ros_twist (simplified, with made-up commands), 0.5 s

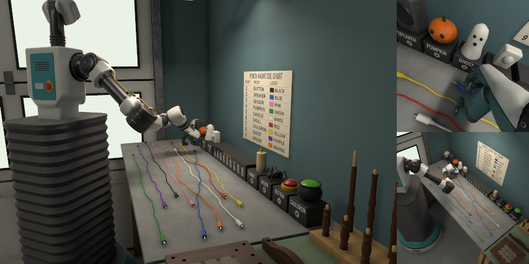R 410 -455 34, 20 27 -94, 64 -77 -8, 14, tips 17 26 106, 17 68 107, 6 43 75, -10 40 66, -22 39 60. Base. Camera -1025 -1119 419, 90 39 -19, 39 -92 -2

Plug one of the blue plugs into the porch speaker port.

twist: {linear: {x: 0.016, y: -0.033, z: -0.013}, angular: {x: -0.22, y: 0.00, z: 0.54}}
gripper: {position: 0.015}
thumb: {thumb_x: 0.000, thumb_y: 0.000, thumb_z: 0.000}
index: {index_x: 0.000, index_y: 0.000, index_z: 0.000}
middle: {middle_x: 0.000, middle_y: 0.000, middle_z: 0.000}
ring: {ring_x: 0.000, ring_y: 0.000, ring_z: 0.000}
little: {little_x: 0.000, little_y: 0.000, little_z: 0.000}
cmd_vel: {linear: {x: 0.000, y: 0.000}, angular: {z: 0.000}}
